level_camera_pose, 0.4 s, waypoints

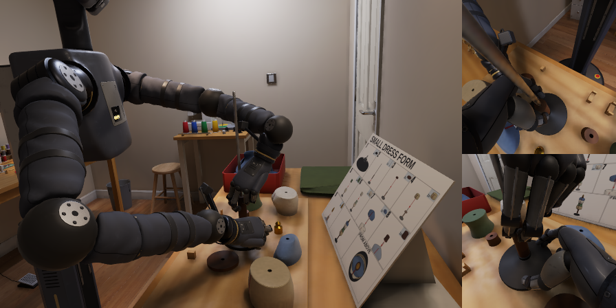R 8 436 774, -8 74 67, 97 -10 23, 71, tips 21 3 124, 24 88 125, 9 90 125, -10 40 65, -21 39 58. L 2 343 801, -13 92 38, 68 -19 71, 29, tips 14 -25 124, 24 -68 125, 7 -68 125, -10 -41 59, -22 -41 52. Base. Camera 1270, -2 25 97, 100 8 0
R502609443492574567597490523071t500500500i500500500m500500500r500500500l500500500 L501586450487592538568481571029t500500500i500500500m500500500r500500500l500500500 B500500500

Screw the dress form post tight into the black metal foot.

R502611443491574566597492523068t495502500m498498500 L502586451464592516493481598030i500499500r500501506l501503505
